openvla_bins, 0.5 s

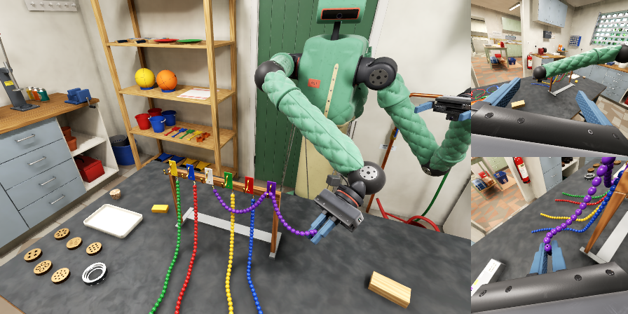R 199 205 609, -69 72 -5, -50 -43 75, 10. L 627 -136 727, -90 29 -32, -41 -34 84, 110. Camera 656, -2 -86 -51

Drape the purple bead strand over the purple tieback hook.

85 170 169 127 145 141 0 128 128 128 128 128 128 255
